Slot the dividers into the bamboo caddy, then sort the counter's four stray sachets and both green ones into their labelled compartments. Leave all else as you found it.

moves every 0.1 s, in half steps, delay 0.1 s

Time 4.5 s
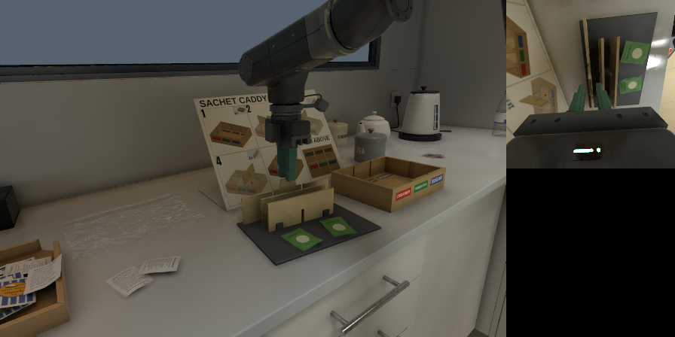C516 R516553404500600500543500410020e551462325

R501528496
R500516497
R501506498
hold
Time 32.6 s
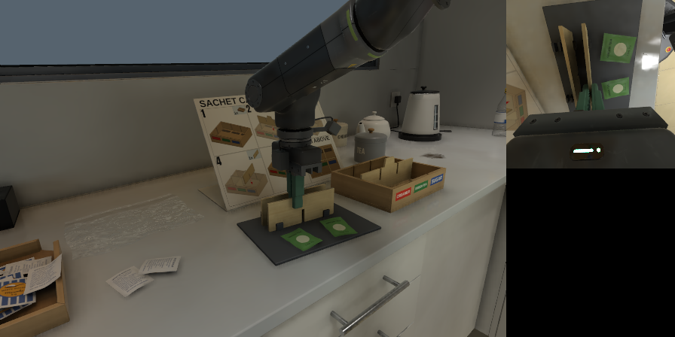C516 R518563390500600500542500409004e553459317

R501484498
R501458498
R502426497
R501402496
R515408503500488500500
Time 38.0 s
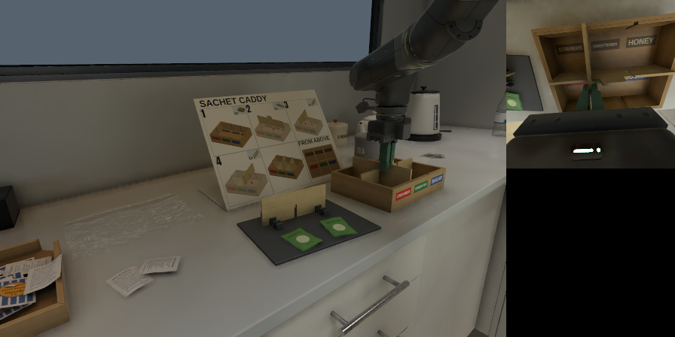C516 R581559425500600500585500553004e573466339

R500508497
R500508497
R501510498
R501510498
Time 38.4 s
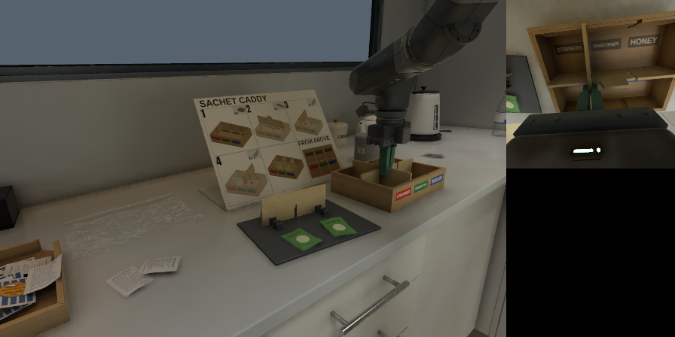C516 R582562425500600500585500553004e573466340

R498508499
R500508497
R500510497
R500512497500500500500
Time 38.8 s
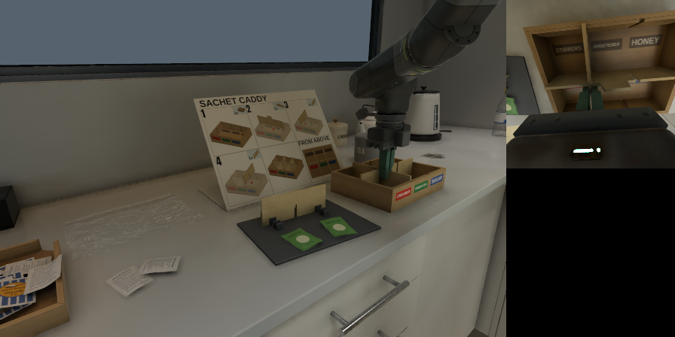C516 R581563425500600501585500553004e573467341

R501498498
hold
hold
hold
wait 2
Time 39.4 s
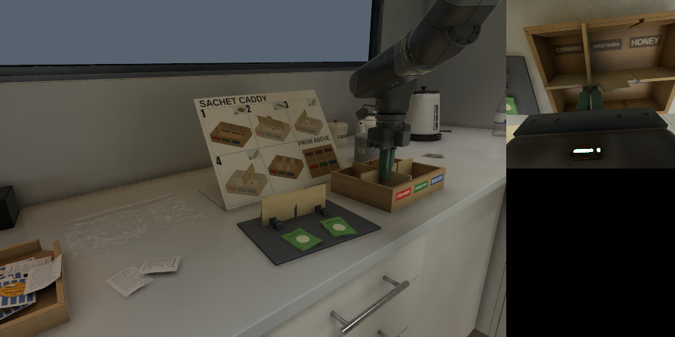C516 R582563426500600500584500554004e573467341

R500500497500500500516
hold
hold
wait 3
R500492497
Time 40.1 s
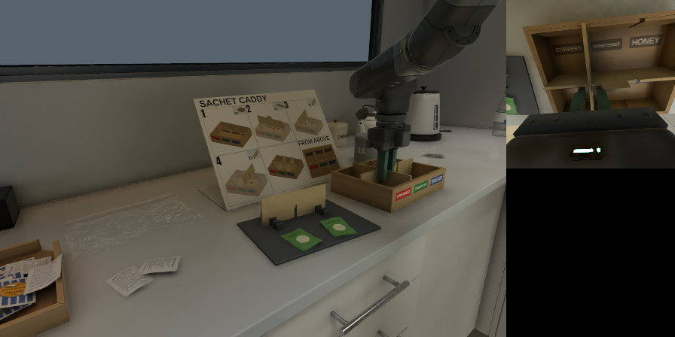C516 R582563425500600500584500554020e573467341

R500466497
R497440498500502500500
R494426495500508500500
R483432490500518500500
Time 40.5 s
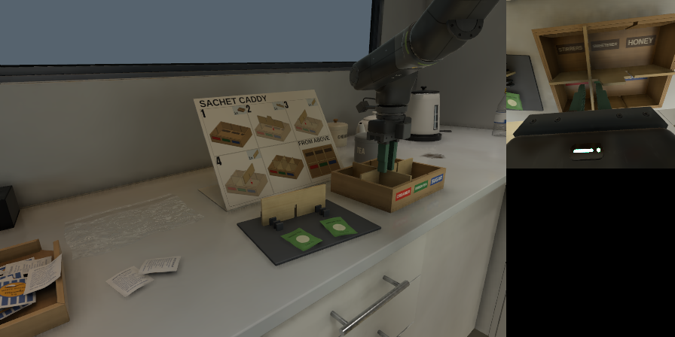C516 R582558425500600500584500553020e573465338

R460462480500534500500
R439492472500546500500
R431502469500550500500
R431496466500550500500
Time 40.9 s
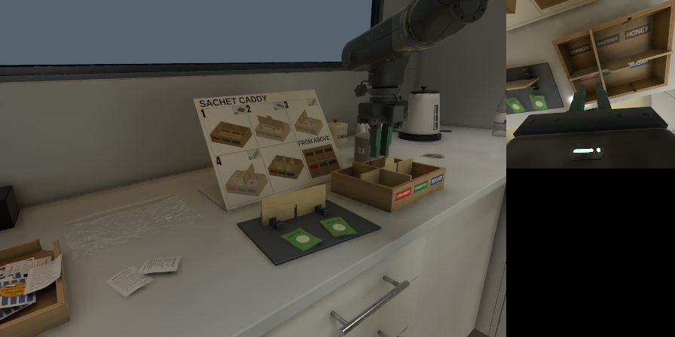C516 R573548422500600500595500532020e571463333

R429492468500552500500
R429490468500552500500
R432492467499550502500
R432492467500550503500
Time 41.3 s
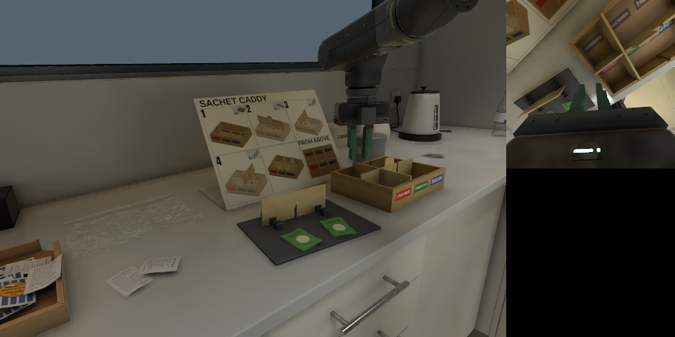C516 R558547415501600500600499494020e566460327

R429494468502552501500
R428496467500552500500
R428496467499552502500
R429496468499552502500
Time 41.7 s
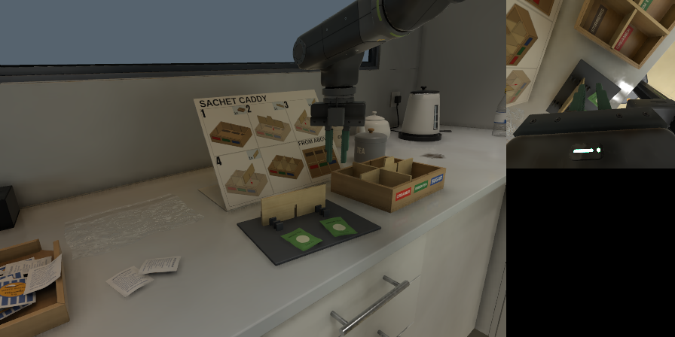C516 R545546409501600501592500461020e562459322

R429496468500552500500
R429496468502550501500
R431494469502548501500
R437494471499546502500
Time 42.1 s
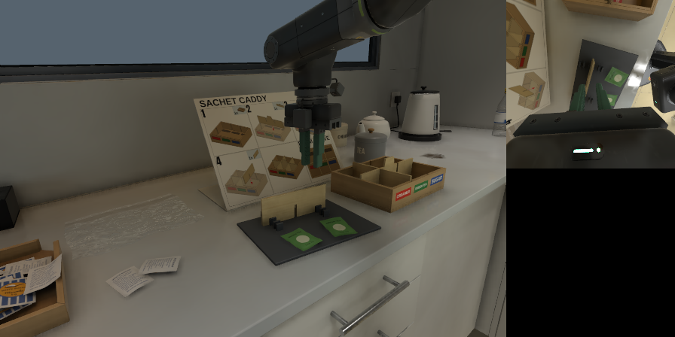C516 R527545401501600500567500426020e558458318

R451494476499536502500
R466494482500526500500
R483496490
R495498496
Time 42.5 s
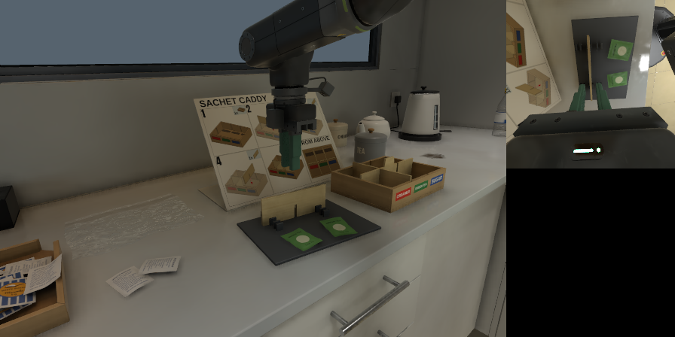C516 R517544397500600500546500411020e555458316

hold
hold
hold
R500502497
R500518497500502503500
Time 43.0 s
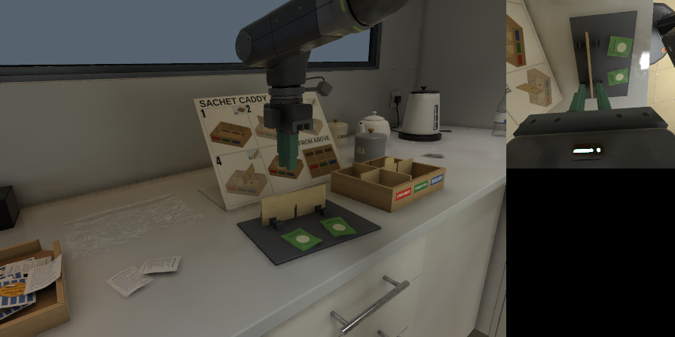C516 R516544396500600500543500410020e554459316

R502538497
R501554498
R501560498
R500552497
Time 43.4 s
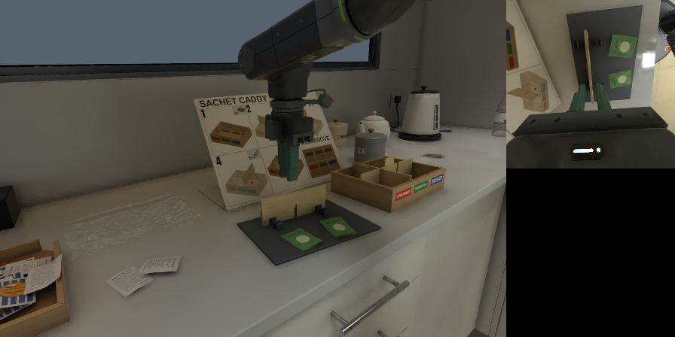C516 R516552396499600500542500409020e553459318

R501540498
R501530498
R501524498
R501514496
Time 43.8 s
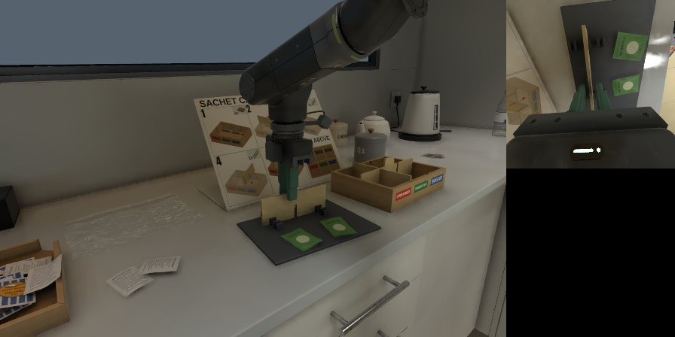C516 R515562396499600500542500409020e551461321

hold
hold
hold
R500498500500500500480
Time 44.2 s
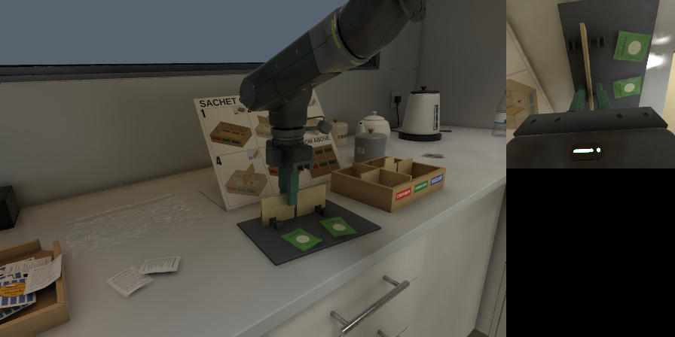C516 R516564396499600500542500409020e551461322

hold
R501498498
hold
hold
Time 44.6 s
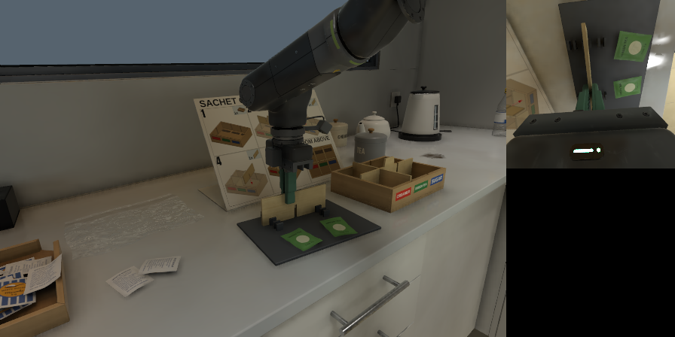C516 R515563396499600500542500409004e551461322

hold
R501494498
R501472498
R504448498500498500500
R521434505500488500500
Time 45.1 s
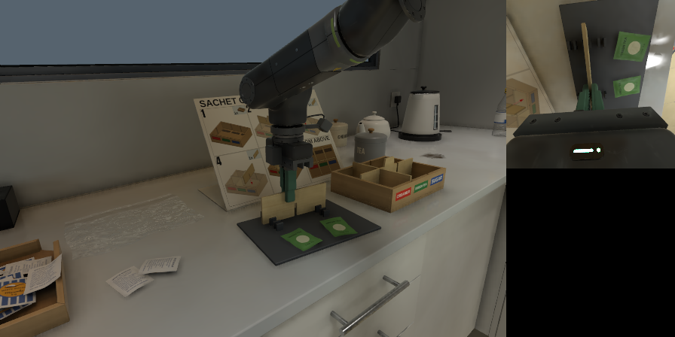C516 R515563396499600500542500409004e551461321

R541432515500474500500
R561440525500462500500
R573450532501454498500
R581456535501452498500
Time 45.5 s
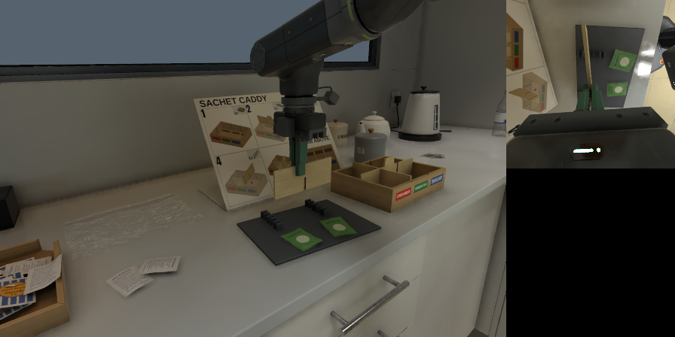C516 R523548400499600500557500418004e557459318

R583460536501452498500
R583462536500452500500
R584462537500450500500
R585466536501450498500
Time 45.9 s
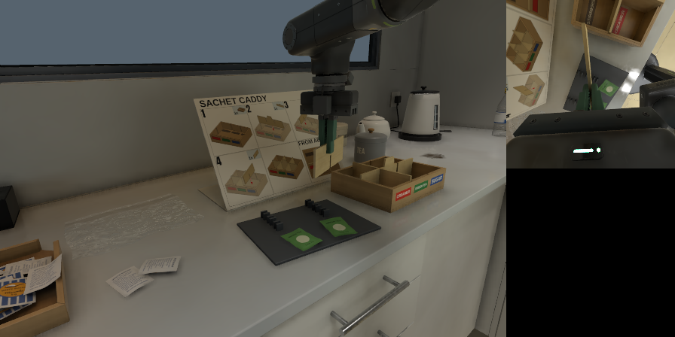C516 R541539408499600500583501444004e562458320

R587472537501452498500
R587478537501452498500
R588484540501452498500
R586492539501452498500
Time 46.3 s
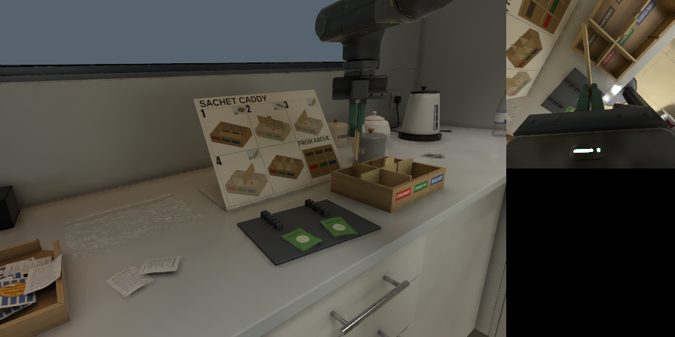C516 R557533416499600500596501473004e568460326

R586500539500450497500
R586506539500450497500
R586510539500452500500
R584516537500452500500
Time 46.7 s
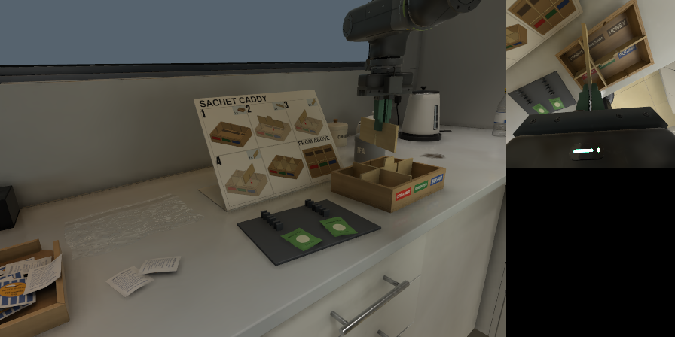C516 R579533426500600500599500515004e573463335

R579522534501452498500
R564534527501460498500
R545544520500470500500
R521546508500484500500
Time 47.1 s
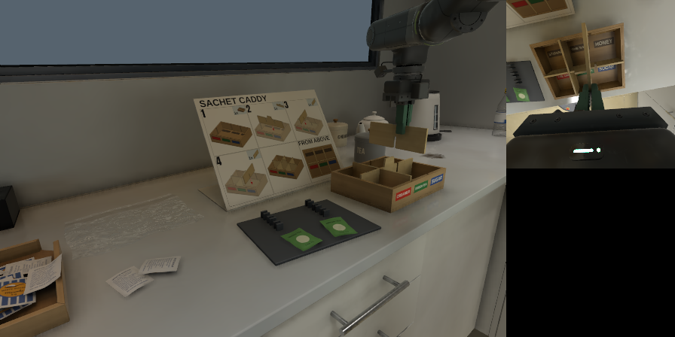C516 R595538434500600499588500547004e579469344

R504538501
R500520497
hold
hold
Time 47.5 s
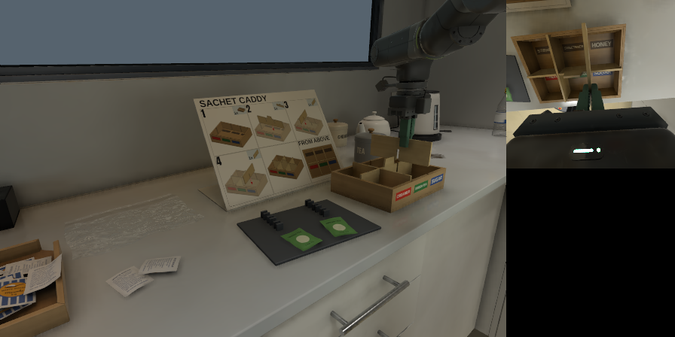C516 R598546436500600499585500553004e580471347

hold
R498498496
R498500496501498498500
R498504496
R500508497
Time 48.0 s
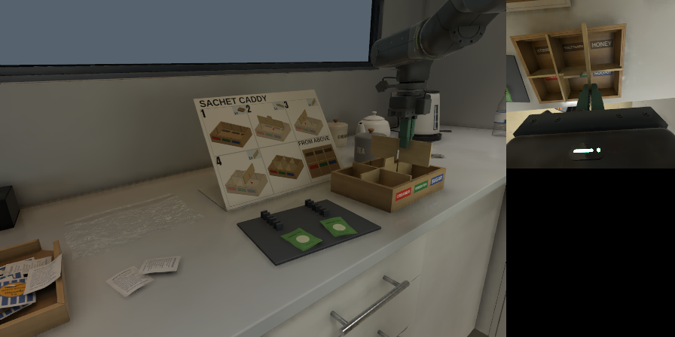C516 R598546436500600499585500553004e580470346

R500508497
R500508497
R498510499
R498510499
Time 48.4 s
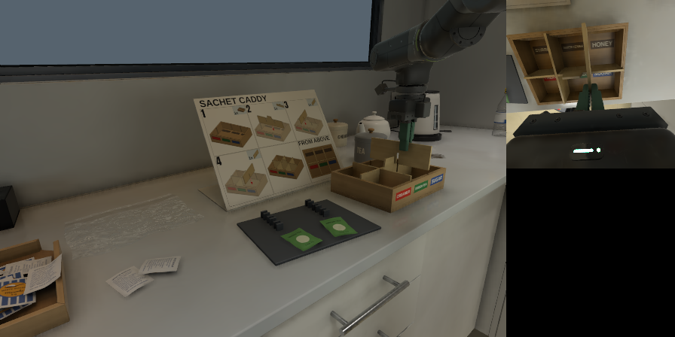C516 R598548436501600500584499554004e580470346

R500510497
R501508498
R501508498
R500510497
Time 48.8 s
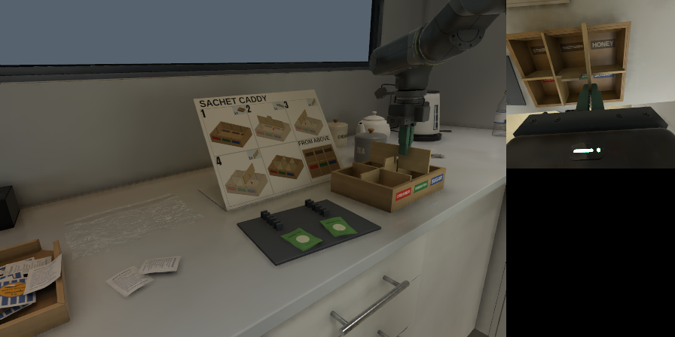C516 R598551436501600500584499554004e580471347

R500510497
R500510497
R500510497
R498510499
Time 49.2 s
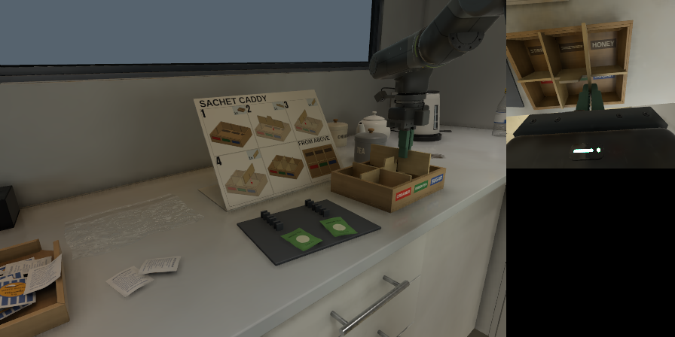C516 R598553436501600500584499554004e580471348

R498508499
R500508497
R501508498
R501510498
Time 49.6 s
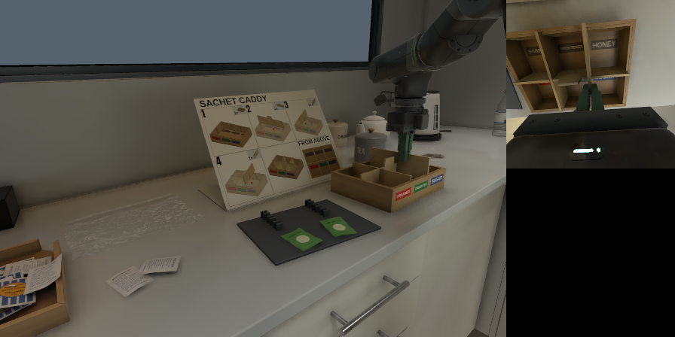C516 R598556436501600500584500554004e580472348

R500510497
R500508497
R500508497
R500510497
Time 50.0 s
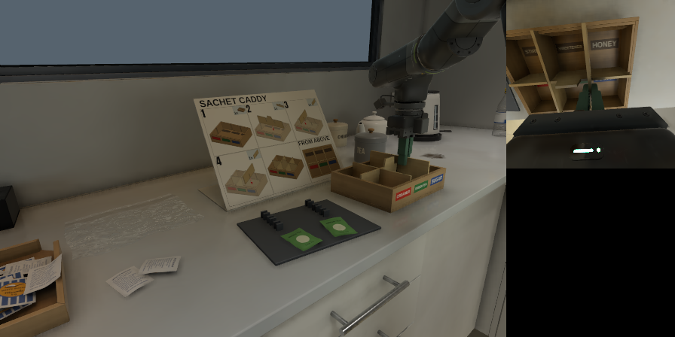C516 R598558436501600500584499554004e580472349

R500510497
R500508500
R500508500
R500510497
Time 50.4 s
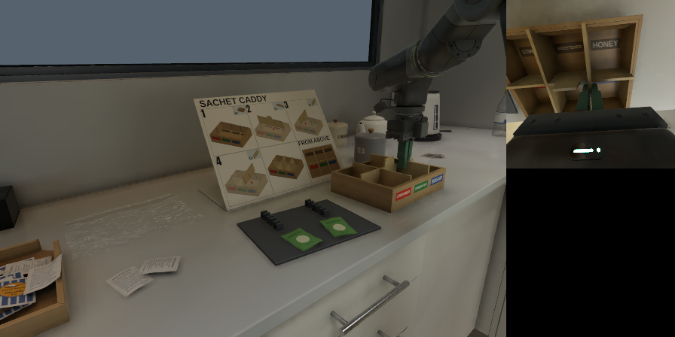C516 R598561436501600500584499554004e580472349

R500510497
R500510497
R500510497
R500508497
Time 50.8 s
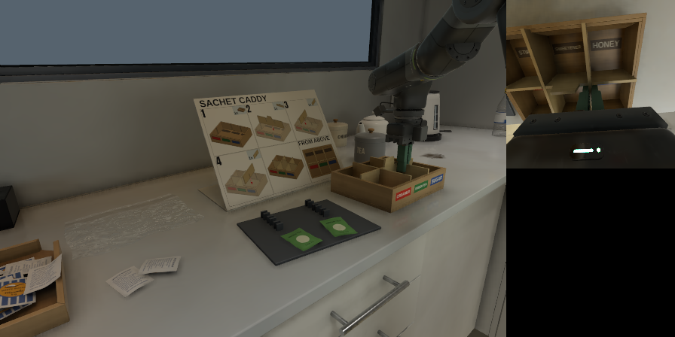C516 R598563436501600500584499554004e580473350

R500510497
R500498497
hold
hold
hold
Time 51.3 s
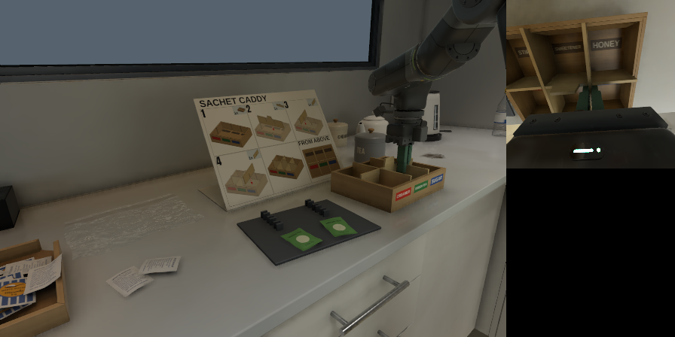C516 R598563436501600500584499554004e580473350

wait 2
R500498500500500500518
hold
R500500497
hold
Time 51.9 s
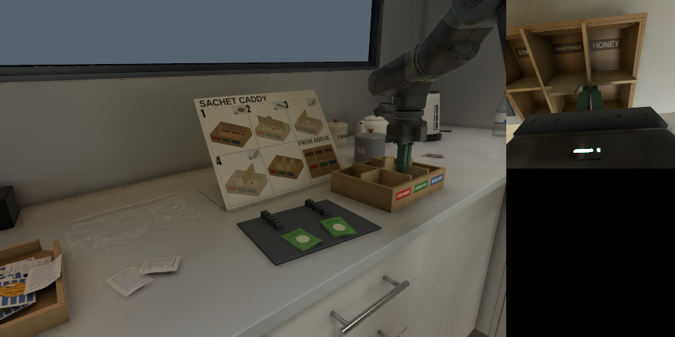C516 R598563436501600500584500554004e580473350

hold
hold
R500484497
R500458497
R498436496502500501500
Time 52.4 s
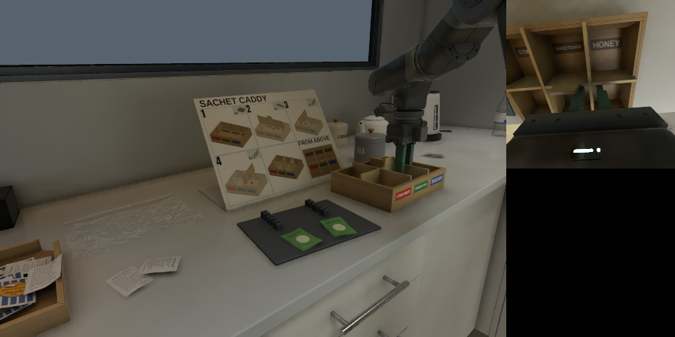C516 R598563435501600500584500554022e580473350

R492422491504502501500
R473432475513504499500
R450462453523508499500
R434488439530512503500
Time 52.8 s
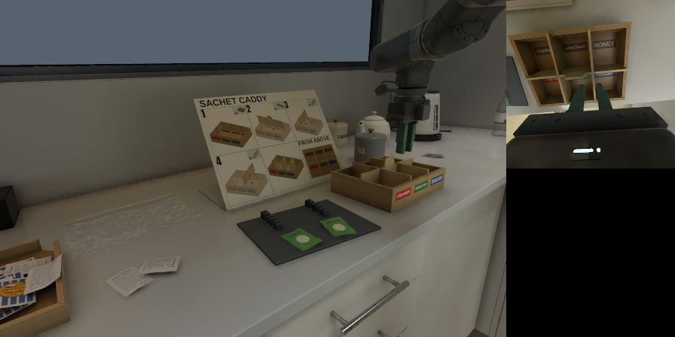C516 R595548433501600504585497553022e578467342

R427498434532514504500
R428500432530514507500
R428502432527514510500
R428506432526514512500
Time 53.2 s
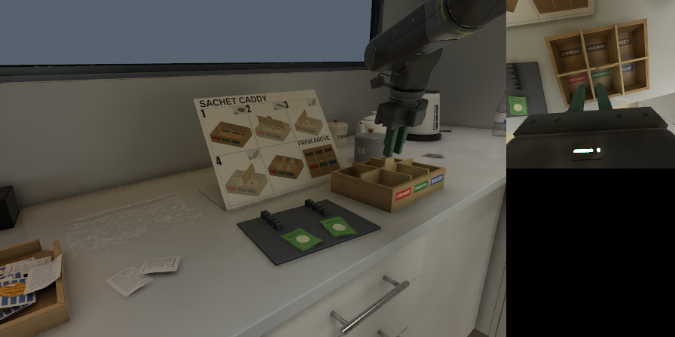C516 R582547421500597524589489544022e575456318

R427508431522512514500
R428510429518510513500
R431512429515510513500
R432512427512508514500
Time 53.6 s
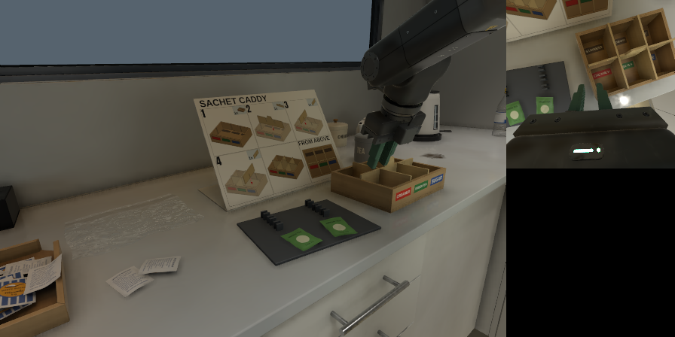C516 R565549405494590543594491532022e575452298

R430514426509506512500
R432516427506504509500
R435516430501502508500
R445514437498502506500
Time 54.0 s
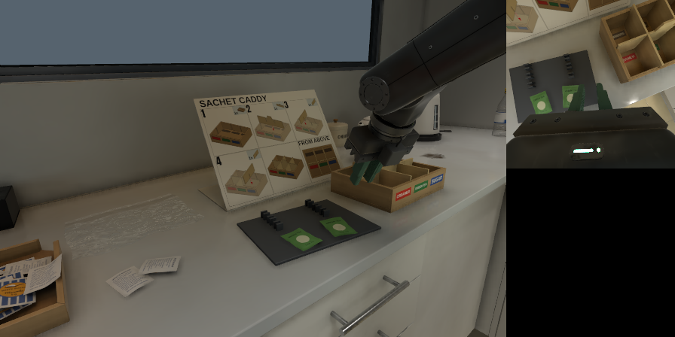C516 R550552389489586550596497526022e578451285

R457512451496500502500
R473508470
R489504487
hold
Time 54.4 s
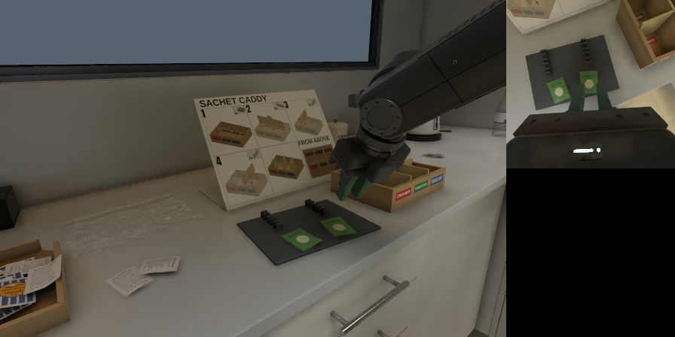C516 R541554378488586549597499525022e581451281

R500500500
hold
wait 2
R499500502
hold
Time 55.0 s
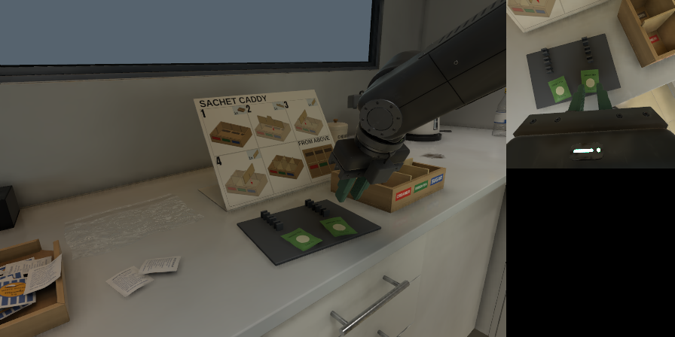C516 R541554378487586549597500526022e581451281

hold
hold
R496520509
R492542521499502502500
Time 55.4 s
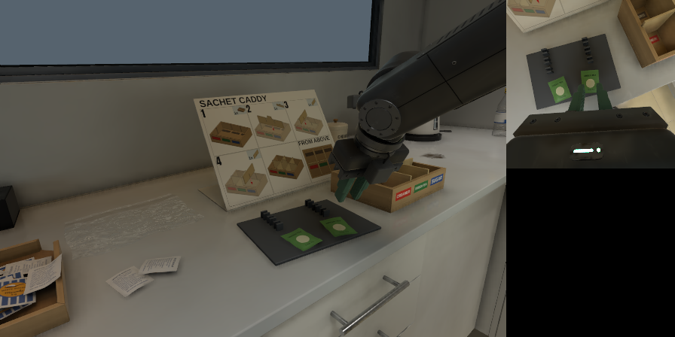C516 R541555378487586549597500526022e580451282

R490556530
R491558528500502500500
R493552520
R496540509
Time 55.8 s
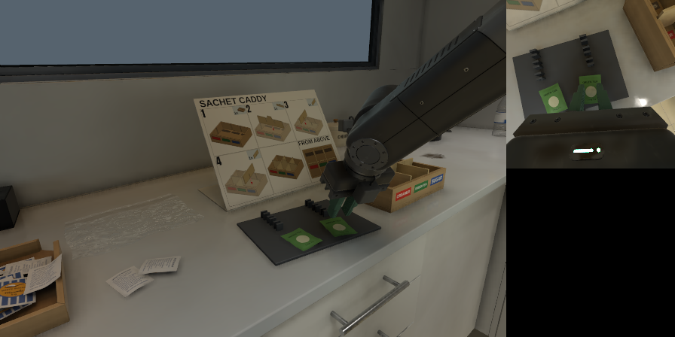C516 R539567384488587548597500524022e572451294

R499528504
R500520500
R500512500
hold
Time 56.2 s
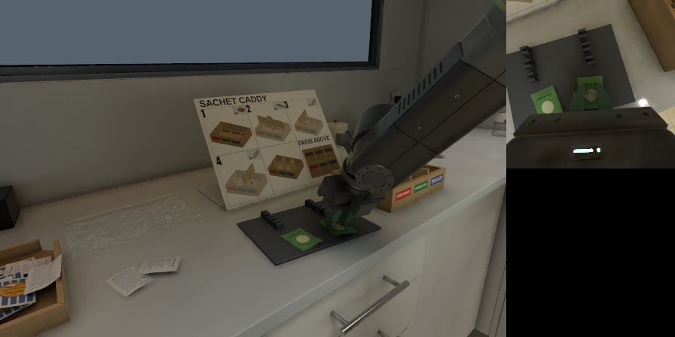C516 R538572385488587549597500524022e567453301

hold
hold
R500506500499502502497
hold
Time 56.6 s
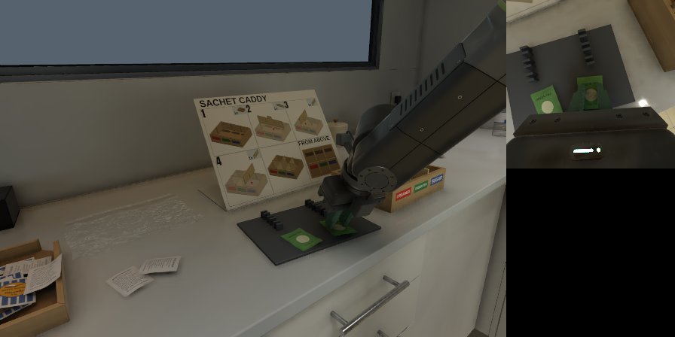C516 R538572385488586549597500524022e567453301

R500506500498500499500
hold
hold
hold
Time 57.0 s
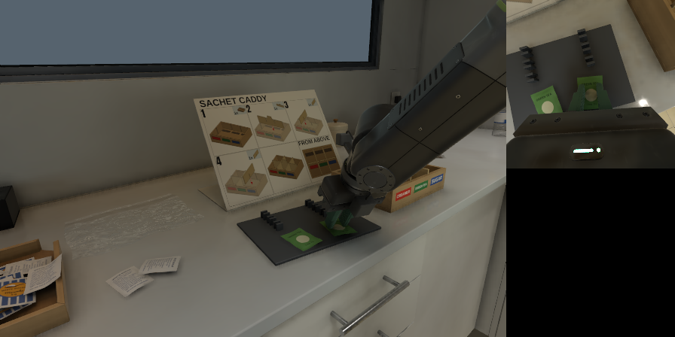C516 R538572385488586549597500524022e567453301

hold
R500506497500500500497
hold
R501506498497500500497
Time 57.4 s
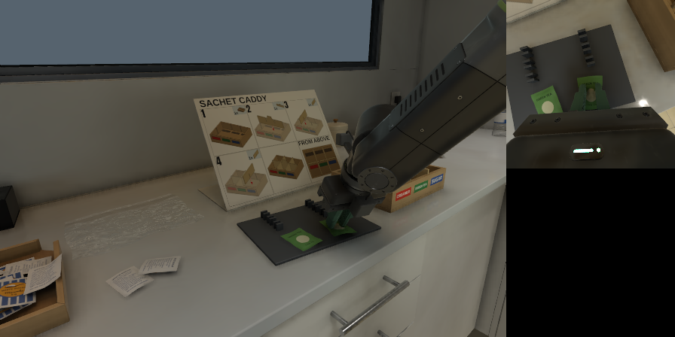C516 R538572385488586549597500524017e567453301

hold
R501506498498500499497
hold
R500506497500500500497
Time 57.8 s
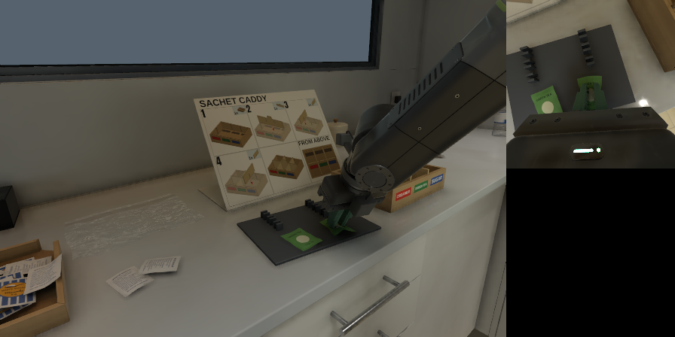C516 R538572385487586549597500524012e567453301

hold
R501506498498500499497
hold
R501506498498500499497
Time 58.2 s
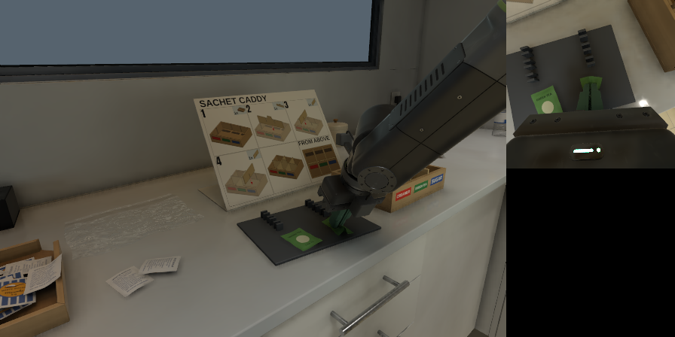C516 R538572385487586549597500524002e567453301

hold
hold
R501502498
R501488498
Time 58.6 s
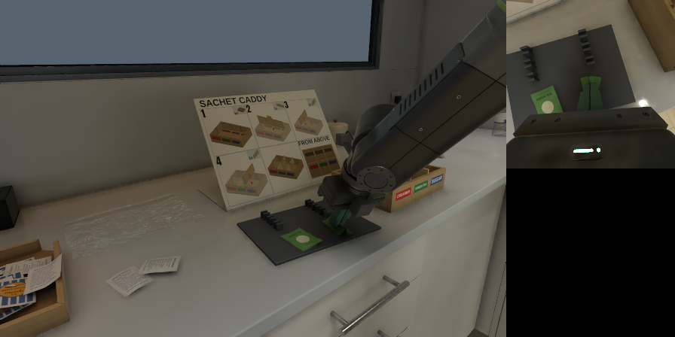C516 R538572385487586549597500525001e567453301

R503468500
R508452503
R511448506
R511456508
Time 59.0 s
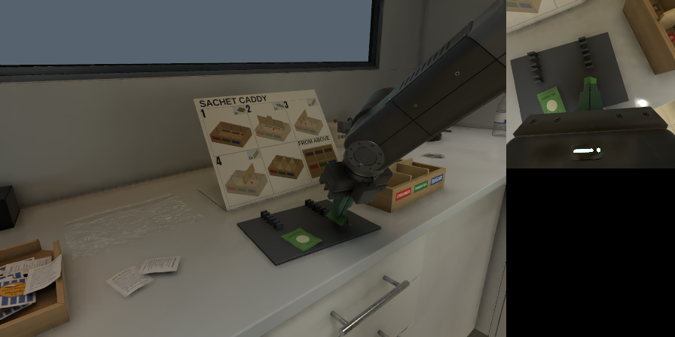C516 R539565386488587548597500525001e571452296

R510468507
R506484505
hold
hold
